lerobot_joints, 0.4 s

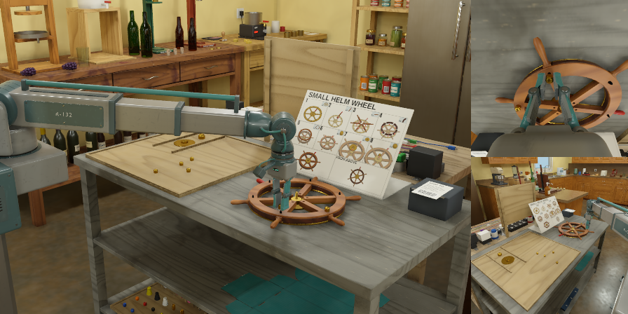R joints 49 86 155 155 0 -86 -50, 551 -583 58, 0 0 -100, -1 100 0, 14. Torso joints 606. Camera -557 -1486 703, 67 66 -33, 70 -72 0
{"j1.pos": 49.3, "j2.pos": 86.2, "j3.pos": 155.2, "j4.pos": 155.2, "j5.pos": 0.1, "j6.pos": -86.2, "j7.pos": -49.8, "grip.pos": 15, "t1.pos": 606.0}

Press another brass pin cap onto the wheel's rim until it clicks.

{"j1.pos": 49.3, "j2.pos": 85.4, "j3.pos": 155.7, "j4.pos": 155.7, "j5.pos": 0.1, "j6.pos": -85.4, "j7.pos": -49.8, "grip.pos": 8, "t1.pos": 606.1}
